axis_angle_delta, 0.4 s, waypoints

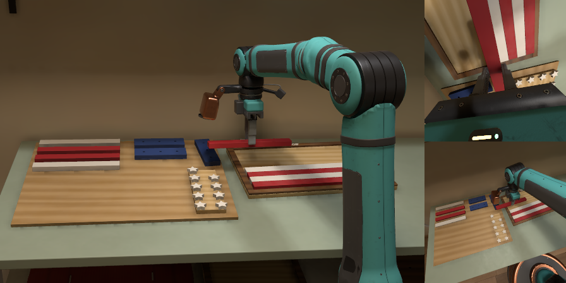R 633 329 108, -13 -8 -99, -93 -34 15, 27. Camera -910 201 823, 89 14 -43, 17 -98 5

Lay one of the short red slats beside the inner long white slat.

position: 5.6 -15.1 0.0; rotation: -0.36 0.89 0.29 3.5; gripper: 2.1
